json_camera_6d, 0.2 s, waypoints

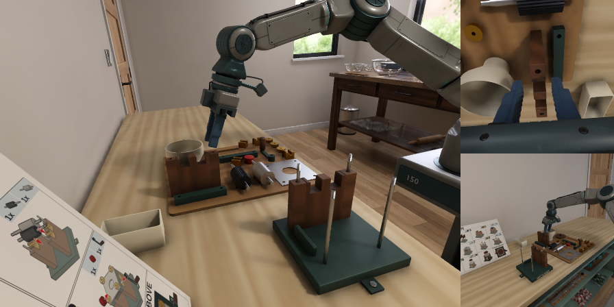R -46 -34 608, -26 92 29, 29 36 -89, 34. Base. Camera 342, -6 -92 -39
{"arm": {"position": [-0.046, -0.034, 0.608], "rotation": [0.922, 0.149, 0.358, 0.286, 0.359, -0.888], "gripper": 0.034}, "base": [0.000, 0.000, 0.000]}

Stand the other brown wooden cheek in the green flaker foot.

{"arm": {"position": [-0.063, -0.024, 0.605], "rotation": [0.924, 0.152, 0.350, 0.278, 0.361, -0.890], "gripper": 0.030}, "base": [0.000, 0.000, 0.000]}
